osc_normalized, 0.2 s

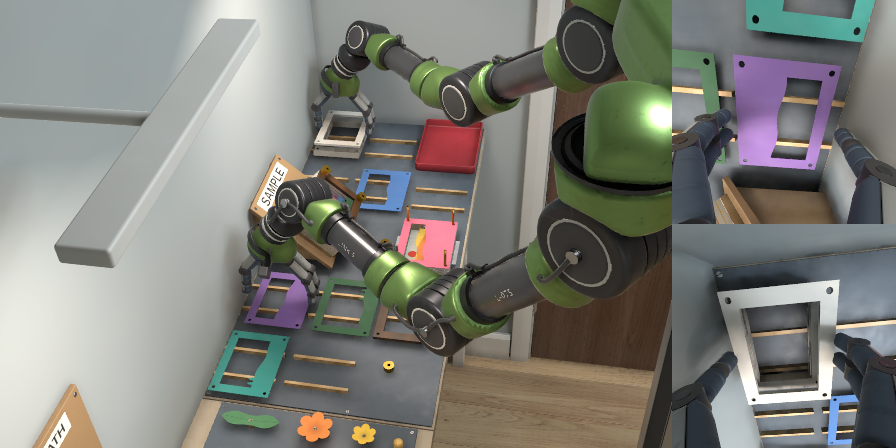R 626 -655 52, 0 0 -100, -100 -1 0, 104, tips 0 -61 146, 12 61 147, -12 61 147. L 622 -119 32, 0 0 -100, 100 2 0, 113, tips 0 66 146, 12 -64 147, -12 -64 147. Base. Camera 158 946 1128, 24 -74 -63, -97 -24 -8

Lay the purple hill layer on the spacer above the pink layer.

[-0.136, 0.135, 0.081, 0.000, 0.000, 0.000, -0.42, 0.000, 0.000, 0.000, 0.000, 0.000, 0.000, 0.000, 0.000, 0.000, 0.000, 0.000, 0.000, 0.000, 0.000, 0.000, -0.79, 0.000, 0.000, 0.000, 0.000, 0.000, 0.000, 0.000, 0.000, 0.000, 0.000, 0.000, 0.000]
